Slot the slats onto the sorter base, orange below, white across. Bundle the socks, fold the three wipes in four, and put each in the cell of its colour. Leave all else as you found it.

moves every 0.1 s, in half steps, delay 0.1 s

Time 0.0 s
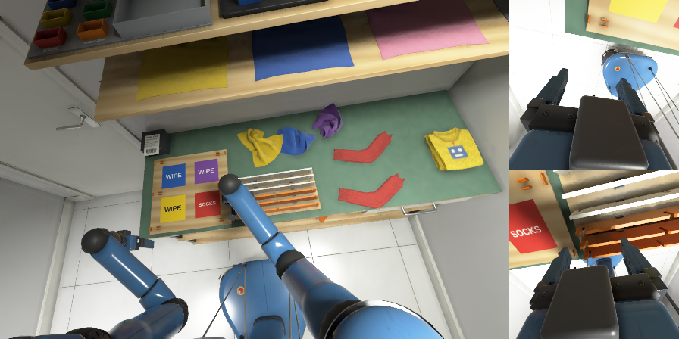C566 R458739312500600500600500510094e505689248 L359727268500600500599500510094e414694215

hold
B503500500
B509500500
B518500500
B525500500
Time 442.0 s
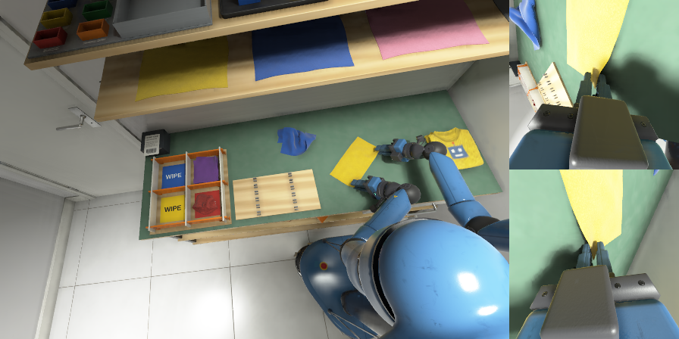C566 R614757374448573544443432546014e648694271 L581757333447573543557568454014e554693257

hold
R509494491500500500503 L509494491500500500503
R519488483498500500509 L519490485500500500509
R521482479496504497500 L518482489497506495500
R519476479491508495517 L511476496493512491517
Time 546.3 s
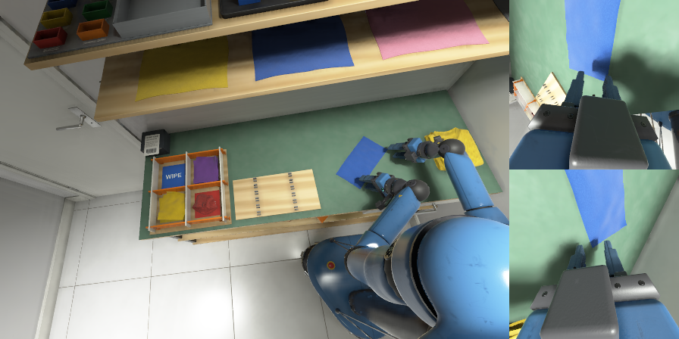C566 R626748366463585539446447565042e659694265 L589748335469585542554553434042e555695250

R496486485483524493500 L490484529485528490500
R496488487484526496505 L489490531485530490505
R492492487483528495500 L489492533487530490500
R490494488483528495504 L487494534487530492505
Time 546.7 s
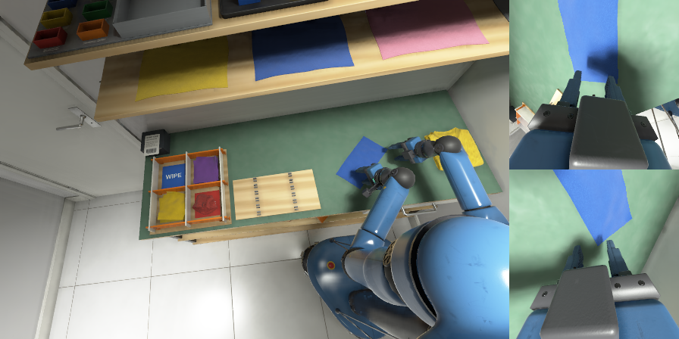C566 R625746363473590534458457580047e658694265 L586746341483591539543542420047e555695250

R490494486484528496500 L485492534487530492500
R490494484484528496505 L487492532487528492504
R490494486483528495500 L487492532485528492500
R490496488483528495505 L489494533485530492505
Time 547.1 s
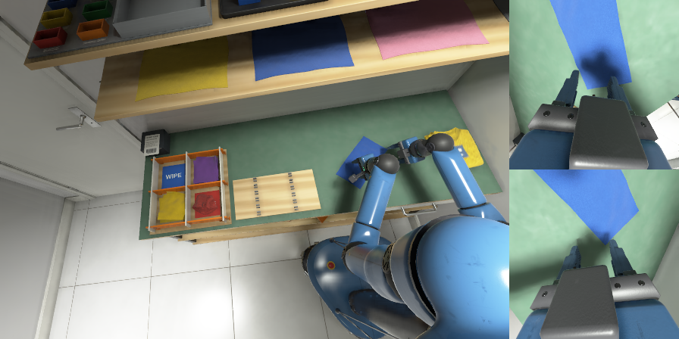C566 R623745360483595528475469592056e656694268 L583744348497595531526530408056e556694256

R488498488484526498500 L491496531485530492500
R486498488484526498504 L494498529487530494504
R483500489486530498500 L498500526488532496500
R479502489490532502503 L501502522490532500504
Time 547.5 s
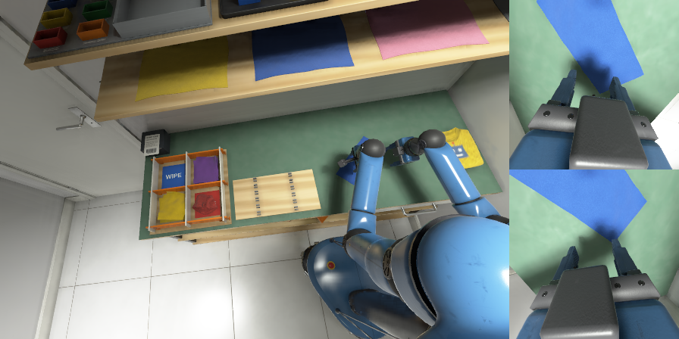C566 R620744358490598519496480598065e654693272 L582744355508598520504520402064e558692266

R477504490491532505500 L503504523491532503500
R477506492491532503504 L505506521491532503504
R477508492491532503500 L507508521491532503500
R475510492491532505504 L507508521492532501504
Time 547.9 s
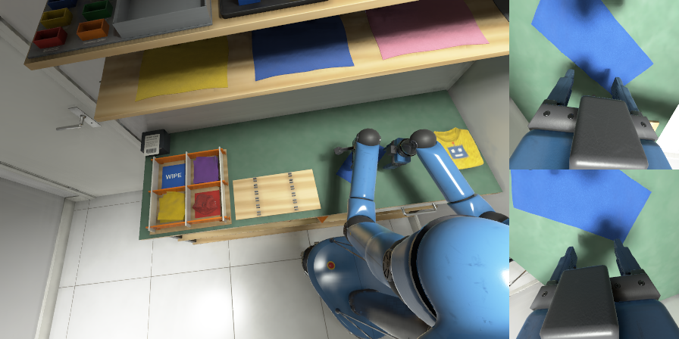C566 R615746356492599515521487597072e652693274 L583746360510599511479513403072e559690276

R475508494491534505500 L505508521492534501500
R475508494491532503504 L505508521491534503503
R475508494491532503500 L507508519491532503500
R477508494491532505503 L507508519492532501503
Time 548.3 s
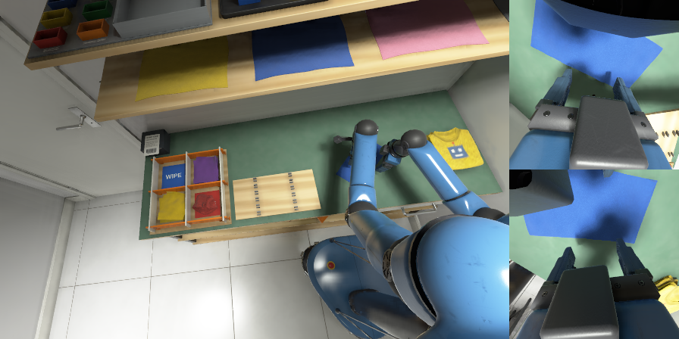C566 R608748355493599510548495588083e649692277 L585748365510600500452505412083e561685286

R479508493493528503500 L505506519492528501500
R481506493493524503500 L504504517494524501500
R484504496495520503500 L502504512496520501500
R488502498498514502500 L503502509498514502500
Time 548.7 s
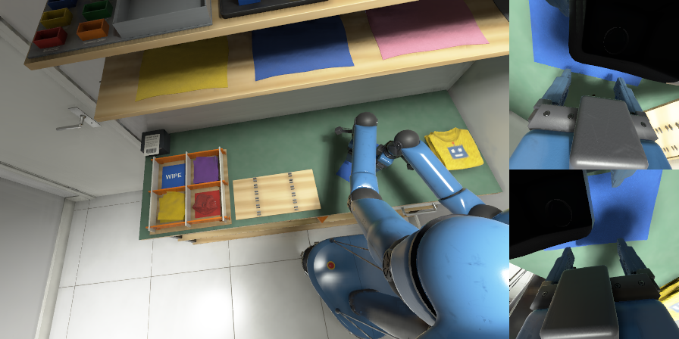C566 R604750353492599507563499578083e648691279 L585749368509599494437500422082e563681294

hold
L500500500500500500503
R500500498 L500500500500500500500
hold
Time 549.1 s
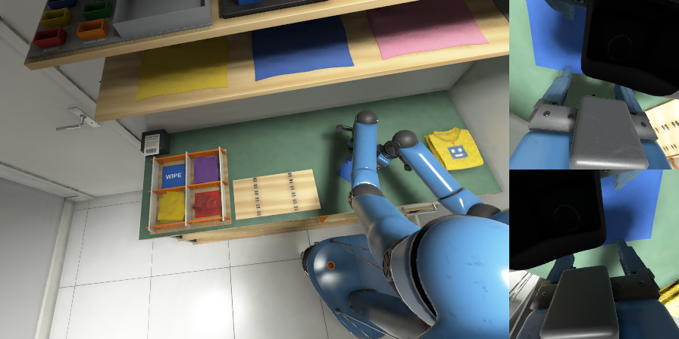C566 R604750353492599507564500577083e647691280 L585749369508599494436500423082e563680295

hold
hold
hold
hold
R502518500 L503518496
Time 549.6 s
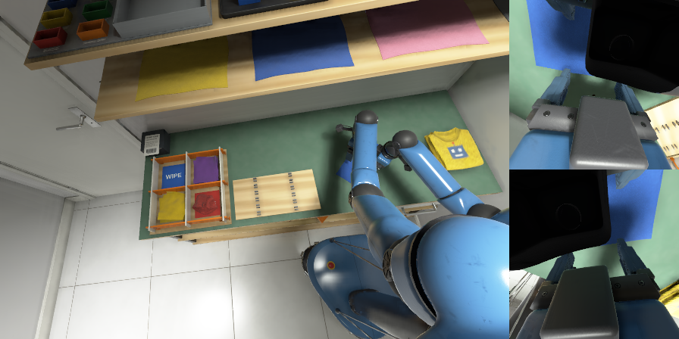C566 R604750353492599507564500577083e647691279 L585749369508599494436500423085e563680295

R502538502 L507538495
R499546504 L509546495
R499540504 L509540497500498500500
R500524500 L506524499
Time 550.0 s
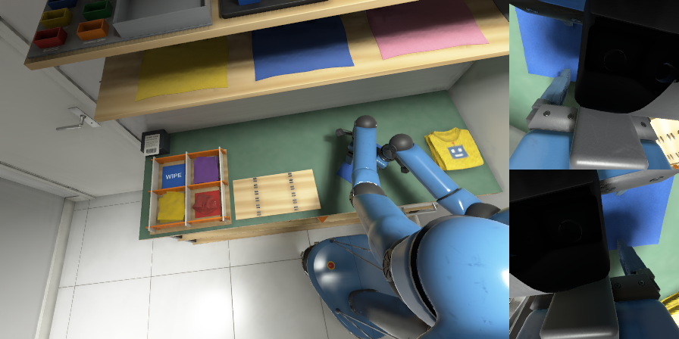C566 R604759354492599507563500577083e647691281 L587759368508599493437500422085e564679297

hold
L500500498500500500497
hold
hold
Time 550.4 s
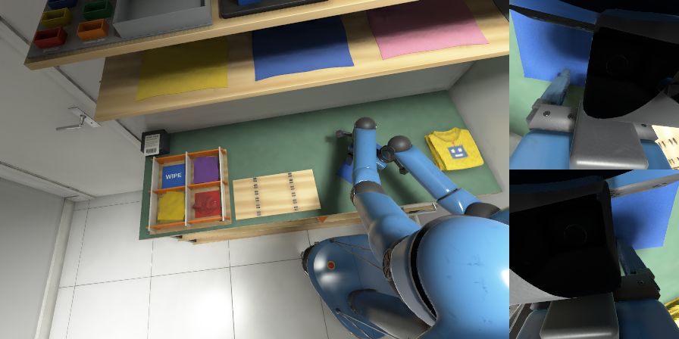C566 R604760354492599507563500577083e647691280 L587759368508599493437500422083e565678297

L500500500500500500509
hold
hold
R500502500
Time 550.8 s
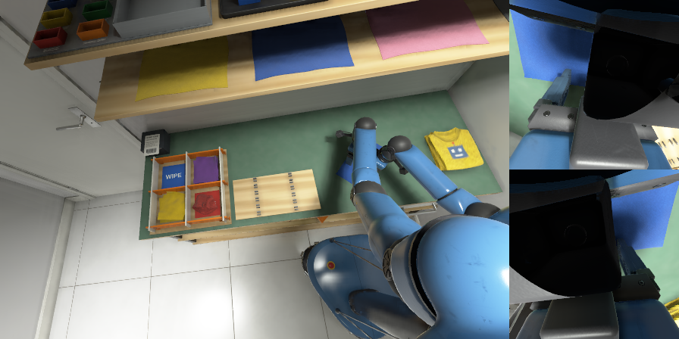C566 R604760354492599507563500577083e647691280 L587759368508599493437500422084e565678297

R500504500 L500504498
R500506502 L500506498
R500508502 L500506498
R500508500500500500500 L500508500
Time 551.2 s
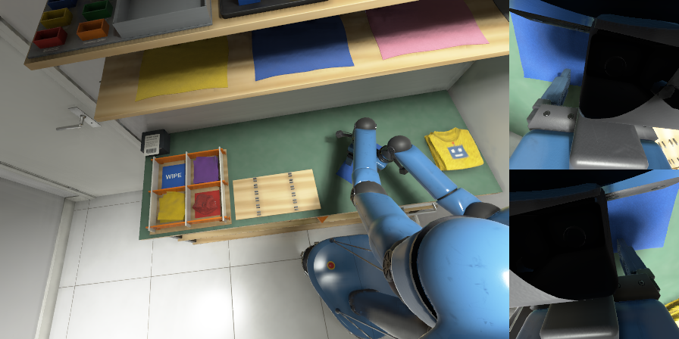C566 R604760354492599507563500577083e647690281 L587760368508599494437500422084e565678297

hold
R500508502500500500497 L500508498500502500495
hold
L500506498
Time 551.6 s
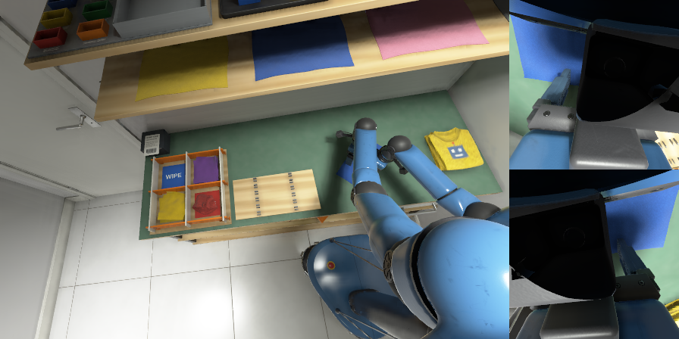C566 R604760354492599507563500577080e647690281 L587760368508600494436500423084e565678297

R500508500
hold
hold
R500508500500500500494 L500508500498500498495
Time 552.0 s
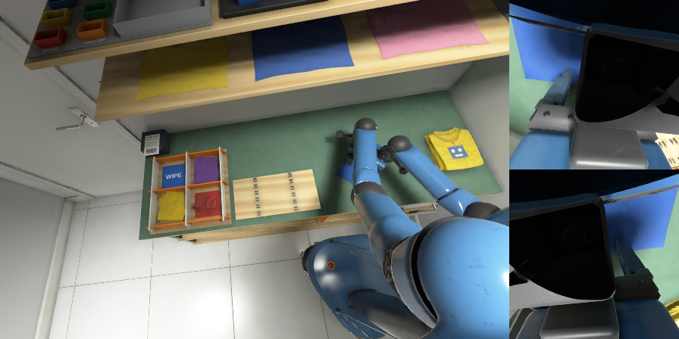C566 R604760354492599507563500577080e647691281 L587760368508600494436500423080e565679297

hold
L500506500
L500506500500500500500
R500508500500500500495 L500506500500500500495
hold
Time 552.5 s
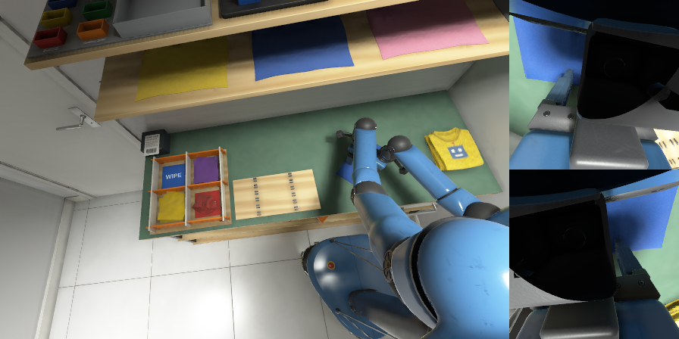C566 R604760354492599507563500577071e647691281 L588760368508599494436500423071e565678297

hold
L500508500
R502508500500500500495 L500508500500500500494
hold
R500510500 L500506498
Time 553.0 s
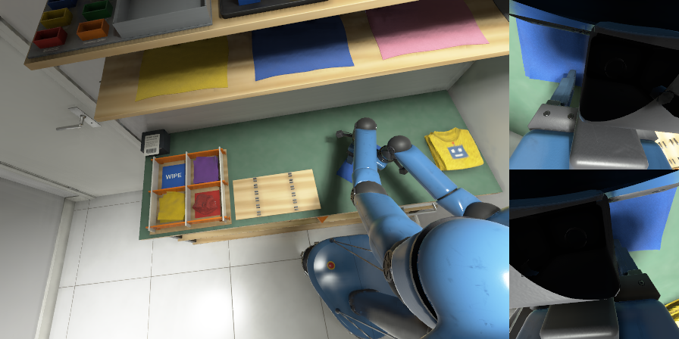C566 R604760354492599507563500577066e647691281 L587760368508600494437500423066e565678297

hold
R502510500500500500495 L500506500498500500496
L500508500
R502508500
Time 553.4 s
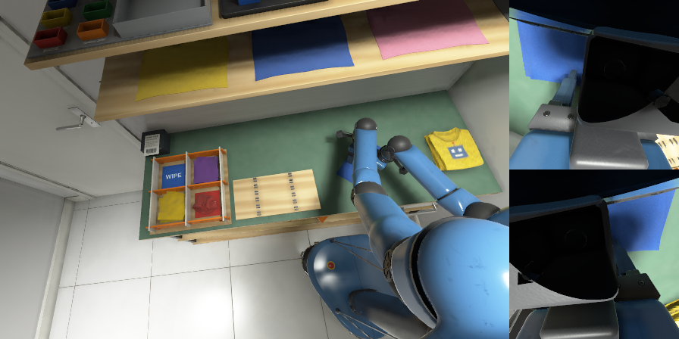C566 R604760354492599507563500577062e647691281 L588760368508600494437500423062e565678298

hold
R502510500500500500495 L498508500500500498495
hold
R500510500 L500508498498500500500
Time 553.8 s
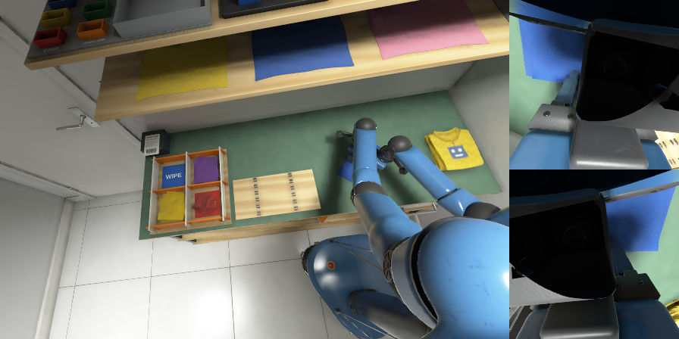C566 R604760354492599507563500577058e647691281 L587760368508599494437501423057e565679297

hold
R502510500500500500494 L500506500500500500495
hold
L500508500
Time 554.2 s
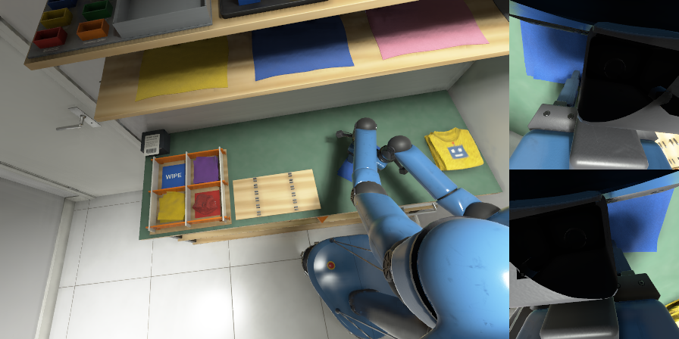C566 R604760354492599507563500577052e647691281 L588760368508600494437500423053e565678297

R502508500
R502508500498500498495 L500508500498500500495
R500510500
R500510500500500500500
L498506498
